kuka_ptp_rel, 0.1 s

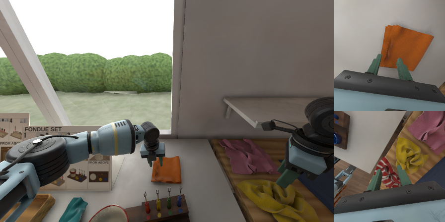R joints 134 73 -97 124 102 -97 5, 390 -344 248, 0 1 -100, 72 -69 -1, 42. L joints 108 16 -98 74 90 -75 58, 564 56 65, -1 -9 -100, 1 -100 9, 43. Torso joints 429. Base. Head 0 29. Camera 192 0 576, 88 0 -48, 0 -100 0

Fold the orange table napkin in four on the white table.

L: PTP_REL {A1 -0.65, A2 -0.72, A3 -0.04, A4 -1.42, A5 -0.26, A6 0.37, A7 -0.65}
